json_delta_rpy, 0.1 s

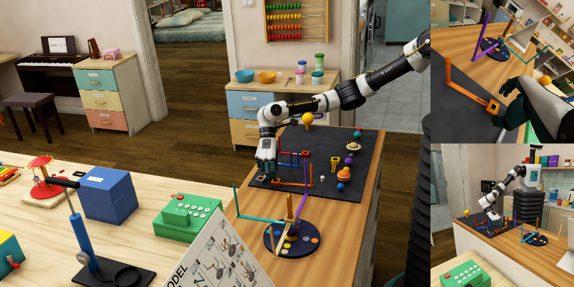R 455 -509 58, -5 7 -100, 80 60 1, 51, tips 15 14 124, 24 79 125, 7 80 125, -10 40 66, -22 39 60. Base. Camera 1293 483 894, -46 -76 -46, -81 57 -13

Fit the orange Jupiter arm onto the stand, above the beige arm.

{"arm": {"position": {"x": -0.5, "y": -0.9, "z": -5.9}, "grip": 0.42}}
